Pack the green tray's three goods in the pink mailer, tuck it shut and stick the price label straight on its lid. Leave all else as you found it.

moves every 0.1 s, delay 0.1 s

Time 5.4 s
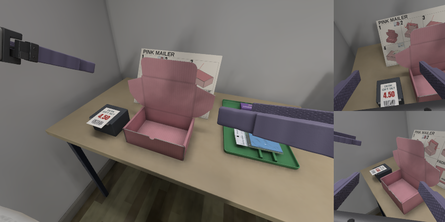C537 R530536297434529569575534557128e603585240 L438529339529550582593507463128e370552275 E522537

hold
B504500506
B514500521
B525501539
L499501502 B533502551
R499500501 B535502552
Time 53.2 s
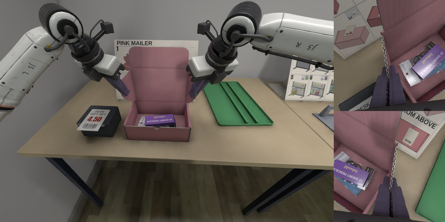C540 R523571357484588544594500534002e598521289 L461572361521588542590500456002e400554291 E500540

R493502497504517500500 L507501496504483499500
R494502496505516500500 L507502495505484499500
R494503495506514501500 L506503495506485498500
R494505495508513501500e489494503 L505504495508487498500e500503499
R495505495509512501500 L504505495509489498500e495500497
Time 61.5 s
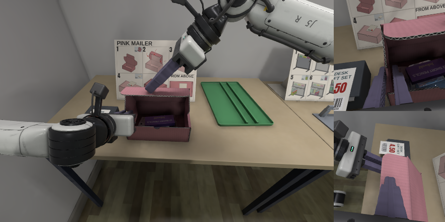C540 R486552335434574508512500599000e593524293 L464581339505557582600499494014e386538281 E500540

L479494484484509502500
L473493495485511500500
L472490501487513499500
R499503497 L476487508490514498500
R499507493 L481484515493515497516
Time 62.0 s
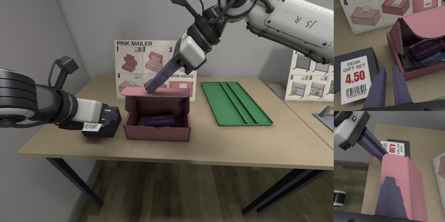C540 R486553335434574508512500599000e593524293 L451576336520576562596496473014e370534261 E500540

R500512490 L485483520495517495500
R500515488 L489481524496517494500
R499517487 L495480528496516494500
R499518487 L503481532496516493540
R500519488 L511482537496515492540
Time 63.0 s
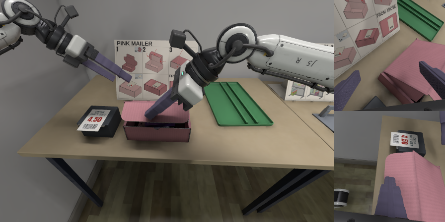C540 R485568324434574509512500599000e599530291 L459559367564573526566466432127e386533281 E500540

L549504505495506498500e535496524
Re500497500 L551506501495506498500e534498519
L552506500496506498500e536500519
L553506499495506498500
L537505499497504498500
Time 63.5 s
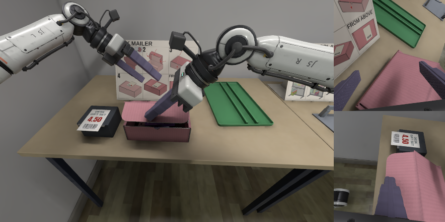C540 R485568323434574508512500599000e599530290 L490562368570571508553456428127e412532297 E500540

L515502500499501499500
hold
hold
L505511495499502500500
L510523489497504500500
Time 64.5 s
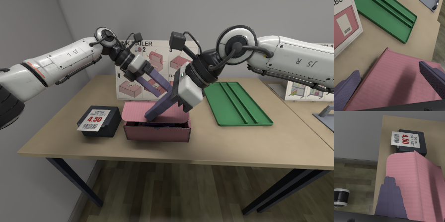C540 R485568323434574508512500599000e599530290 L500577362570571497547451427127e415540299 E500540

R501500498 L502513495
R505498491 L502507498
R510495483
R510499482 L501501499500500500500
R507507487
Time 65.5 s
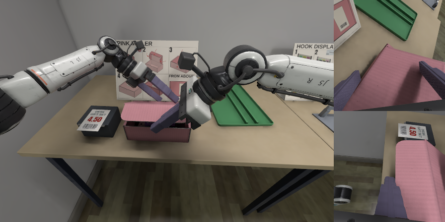C540 R489578318434574508512500599000e604535288 L500580360571570496546449427128e415542299 E500540

R501516512 L500503499
R501512514 L500504498
R502508516
R502502517
R502498518 L500505497
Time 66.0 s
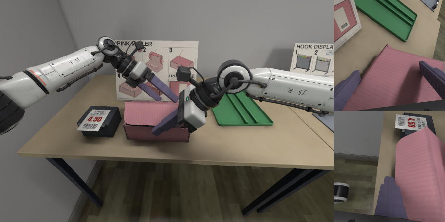C540 R490585323434575507511501599000e603538289 L501580361572569497546449428128e414542298 E500540

R501496518
R501495518
R501494517
R501494516
R502494514e498496501
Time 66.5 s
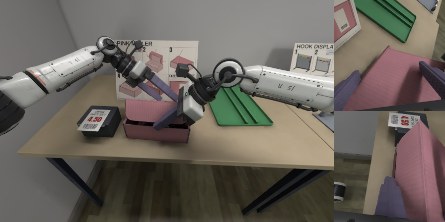C540 R490585329434575507511501599000e601539290 L501580361572569497546448428128e414542298 E500540

R502495511
R501498507
hold
hold
hold
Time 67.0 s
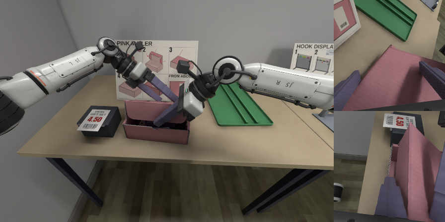C540 R490584332434575508512500599000e600539291 L501580360572570497546449428128e414542298 E500540

L499505498505501501500
L499506497509501501500
L499507497511501501500
R500497502 L500507496511501501500
R500497501 L499509496511501502500
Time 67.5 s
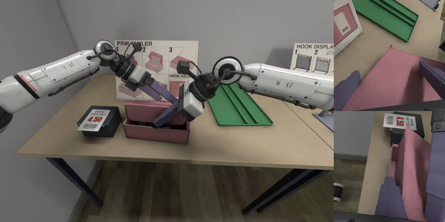C540 R490584332434575508512501599000e600539291 L501581360572569505546457422127e409543296 E500540

R501497499 L499511496511501502500
R501496494 L500512495511502502500
R500495488 L499512496512502502500
R500491484 L499510497514501502500
R500489481 L500507497515501501500
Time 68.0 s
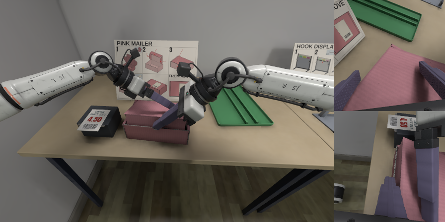C540 R490583326434574509513500599000e603537289 L500584358572566520546476415127e399546291 E500540

R499489485 L500506498515501501500e486500491
R499493491 L499506499514500500500
R500497496 L499506499512500500500
R500499499 L500505499510500500500
L500503499506500500500
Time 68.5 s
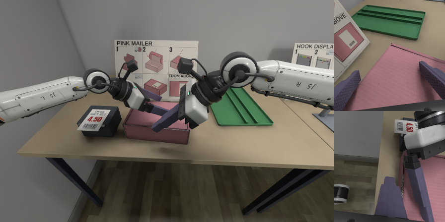C540 R490579322434574508512500599000e604535288 L500586357573559535546496411127e392547287 E500540

hold
hold
L498484500
L496469498499499500500
L488468491497496497500
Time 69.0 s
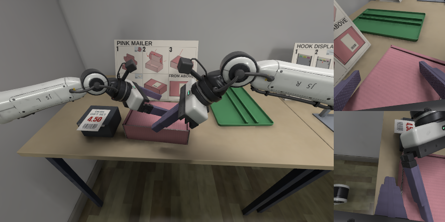C540 R490579322434574508512500599000e604535288 L500579357573558536547497412127e391544286 E500540

L478480483493493494460
L470488479491491491460
L468492476490490490460
L467495474490490490500
L467495474489490490460
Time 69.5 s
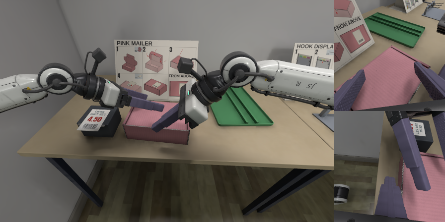C540 R490579322434574508512500599000e604535288 L486573346575554540558478422095e379543274 E500540

L467496476489490490460
L468497477489490490460
L470497479489490489460
L472499481489490489460
L473501483489491489479
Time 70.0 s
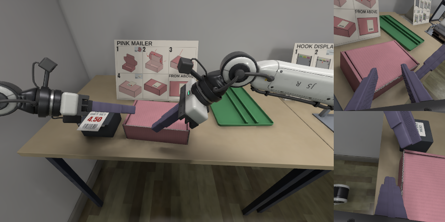C540 R490579322434574508512500599000e604535288 L467571333576547545565449444033e364543247 E500540

L474502485489492489500
L475503486489492489500
L476504488489491489500
L477506490489491489500
L478507492490492488500
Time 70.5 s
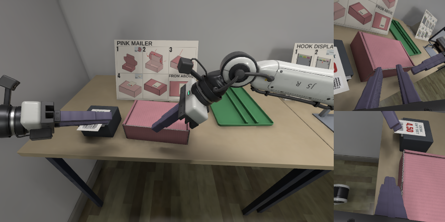C540 R490579322434574508512500599000e604535288 L453573325577540549559426468030e361540228 E500540

L479507492490492488500
L479507493489492488500
L479508492489492488500
L479508493489492488500e501500481
L479507493489492488500
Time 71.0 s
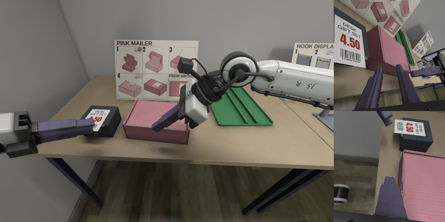C540 R490579322434574508512500599000e604535288 L442576321578533554544411490030e361538219 E500540

L479507492489492488500
L479508492489492489500
L480508493490492489500
L482510497490492488500
L486512502489493487500
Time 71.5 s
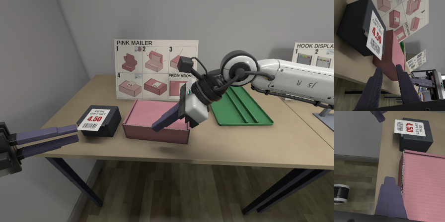C540 R490579322434574508512500599000e604535288 L430581318575526561520404517030e363537208 E500540

L493515509489493487500
L499517513490494488500
L500512509494496493500
hold
L500500500
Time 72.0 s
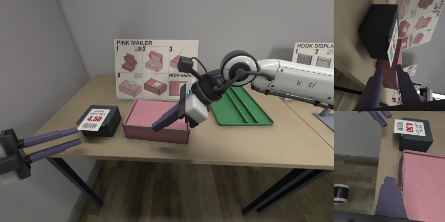C540 R490579322434574508512500599000e604535288 L428587322574522564502405531030e362539213 E500540

hold
L500500501e499495504
L501500508
L501500516
L502501520
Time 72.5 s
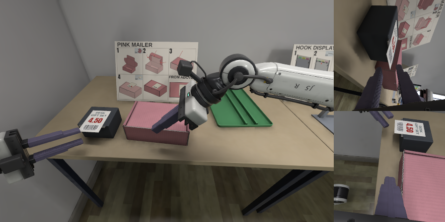C540 R490581322434574508512500599000e604536288 L428589325574522564502405531030e361540217 E500540

L501500519
L500500512
L500499504
hold
L500500499500500500470
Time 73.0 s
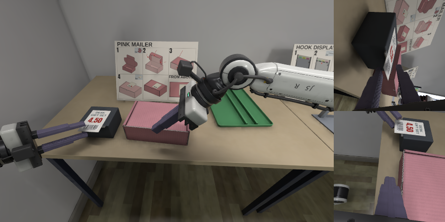C540 R490580322434574508512500599000e604536288 L429589330574523564502405531030e361541222 E500540

L500500500
L500500500
hold
hold
hold
hold
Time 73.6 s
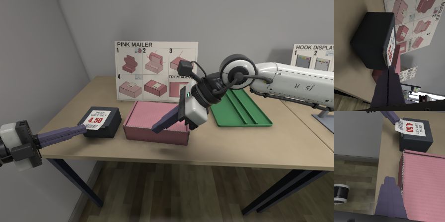C540 R490580322434574508512500599000e604536288 L429588331574522564502405531000e361541222 E500540

hold
R508492499 L500494499
R517483498 L500484499
R520480498 L500477499
R518481499 L500477499
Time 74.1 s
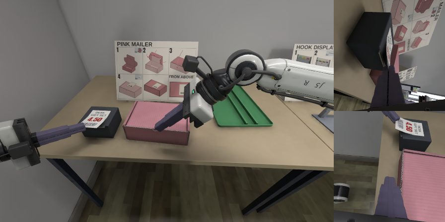C540 R494576321434574509512500599000e608534285 L429583330574522564502405531000e361540220 E500540

R516485503500501500500 L500475500
R515489508500503500500 L501471500
R513494514500504501500 L504472501
R510498519500505501500 L511477502
R508502523500506501500 L527487505501501499500
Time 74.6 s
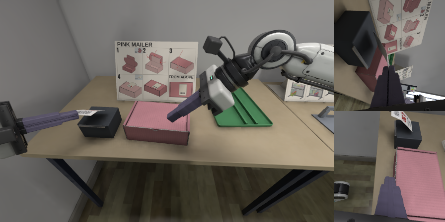C540 R503570326433574512517500599000e612534281 L430569331574523564502405531000e362538217 E500540

R506504526500507501500 L543497508
R505506528500508501500 L551503509500502500500
R505506528501508501500 L551505508
R505505524501506501500 L544504507500501500500
R505504520500505500500 L537502506
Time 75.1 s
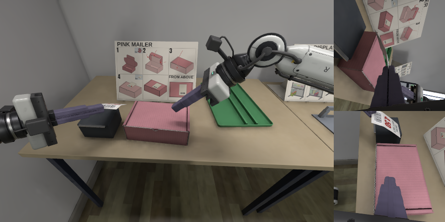C540 R506572338434572520529500596000e611535282 L452568334575522562503405531000e361541230 E500540

R504504518500505500500 L534502506500501500500
R503503515501505501500 L530502505
R503503513501504501500 L525501504500501500500
R503502512500503500500e498497501 L522501503e509472526
R502502512500503500500 L520503503e512468528
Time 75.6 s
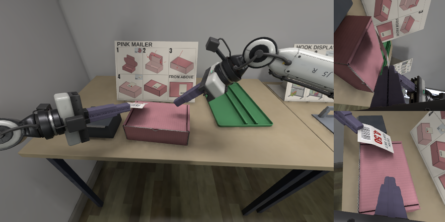C540 R508574348435572526537500593000e609536284 L470569337577522560503405530000e364541246 E500540

R502502513501504501500 L523504505e515468531
R504505519501506501500 L535504506500501500500e524471542
R505505523500506501500 L541504508e529478546
R503504515500504500500 L527504505e520490529
L508502501500500501500e506498508
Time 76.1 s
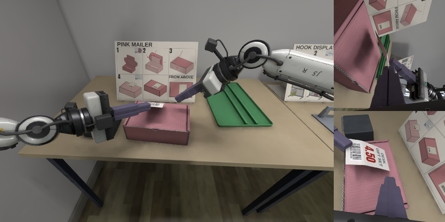C540 R510576358437571532545501589000e607536286 L488571340578522559503405530000e376525268 E500540

hold
R500499500
L500501500
L499506499
L499512499e495518499
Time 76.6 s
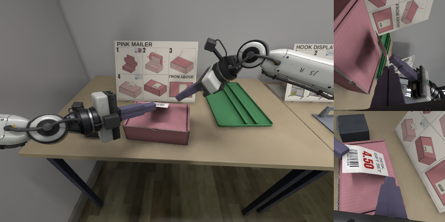C540 R510576358438571533546500589000e607536286 L489571340577522559504405530000e376525268 E500540

L499513500e496518500
R497501500 L499512499e499511501
R485505502 L500512497e498509500
R473509504 L499513497e500509501
R467511504 L499512497
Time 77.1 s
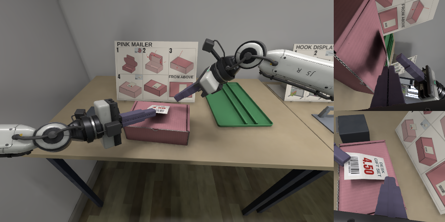C540 R507576359437571533546500589000e605536287 L488578339577522559504405530000e375532268 E500540

R469511504 L500511496
R475512503 L500509497
R482513502 L500506499
R490516501 L500504500
R495515501 L500501500
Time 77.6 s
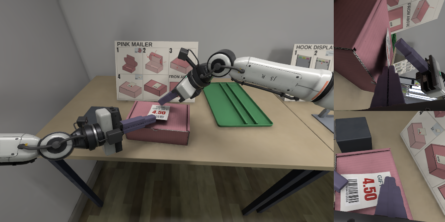C540 R492583360438571532546500589000e595538294 L488583338577522559504405530000e375535269 E500540

R498508501
R500503500
hold
hold
L500499499499500500512
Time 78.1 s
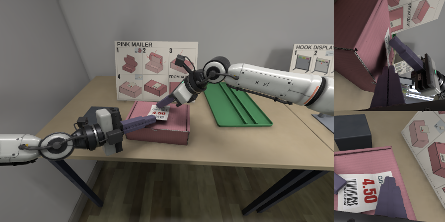C540 R491587361437571533546500589000e594540294 L488584338577522559504405530000e375536269 E500540

L500498499
L500497499
L500497499
hold
L499499499
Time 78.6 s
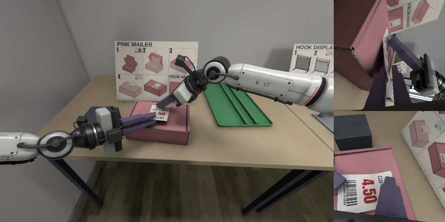C540 R491587361437571533546500589000e594540294 L488582338577523559504405531012e375534269 E500540

L498499490
L496497480
L493495478e488505480
R500501500 L488492482
R500496499 L479487490
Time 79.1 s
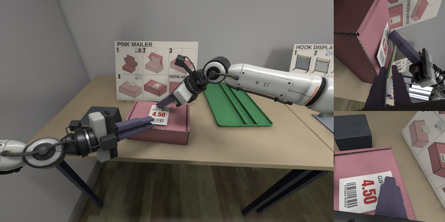C540 R491587361437571533546500589000e594540294 L486581330577523559504405531012e370535260 E500540

R500491494 L470482497500501500540
R498491481 L466479501500501500540
R496498470e512491494 L466478503500500499540
R497505478 L467479503500500500540
R499508491 L466480503500500500539
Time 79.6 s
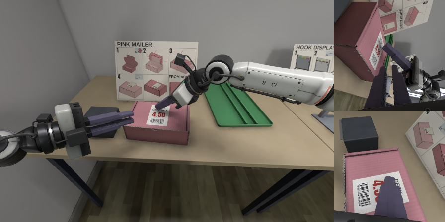C540 R490585352438571533546499589000e597536292 L469570329578522559504405531031e362539237 E500540

R500509498 L466478503
R500506500 L469480502
R500503500 L481487502
R500502500 L494496501
R500496498
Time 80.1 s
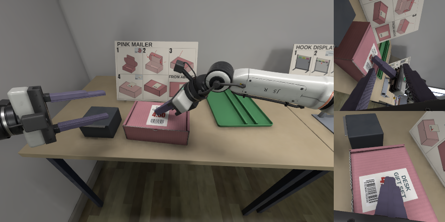C540 R490587351437571533546499589000e598538292 L454561330578522559504405531059e361542227 E500540

R499491494
R497491482
R496498471
R498505477
R499508491
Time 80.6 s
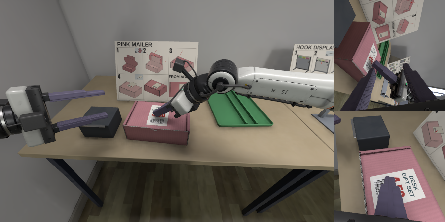C540 R488585342438571533546499589000e600536291 L454561330578522559504405531059e361542227 E500540

R499509498
R499506500
R500503500
hold
hold
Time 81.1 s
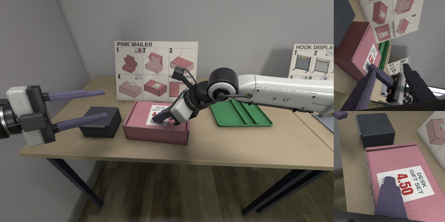C540 R488587341437571533546500589000e600537291 L454561330578522559504405531059e361542227 E500540

hold
R502487499
R505472498499501500500e504483496
R515468494500503500500
R527476489500505500540
R537482486500506500540
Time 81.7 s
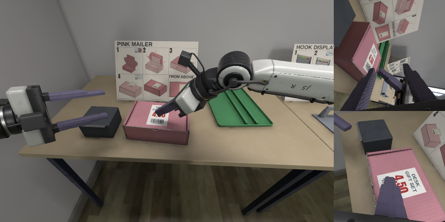C540 R495576338439571535550500587000e606530286 L454561330578522559504405531059e361542227 E500540

R541485484500506500540
R542485483500507500540
R542485483499507500540
R542486483499507500534
R542486483500507500500e526498460
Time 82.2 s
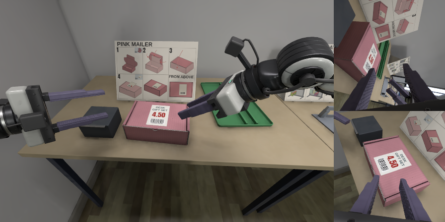C540 R516568330443570542560500580054e620530272 L454561330578522559504405531059e361542227 E500540

R542486483500506499500
R539487484499506499500
R524493490499504500500
R508497497
hold
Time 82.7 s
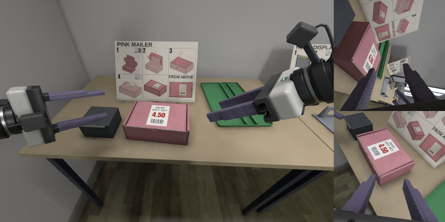C540 R533562322448570548568500574060e631531252 L454561330578522559504405531059e361542227 E500540

R500500501
hold
hold
hold
hold
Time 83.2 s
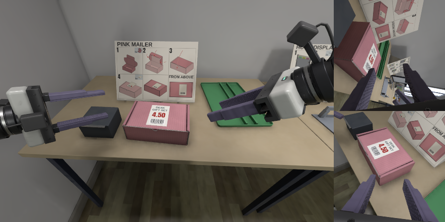C540 R534562323448571548567500574060e631531252 L454561330578522559504405531059e361542227 E500540

hold
hold
hold
hold
hold
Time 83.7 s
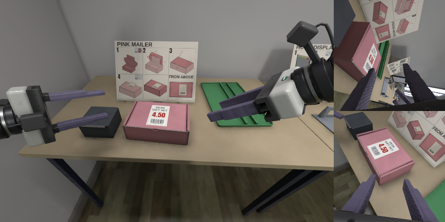C540 R534562323448571548567500574060e631531252 L454561330578522559504405531059e361542227 E500540

done
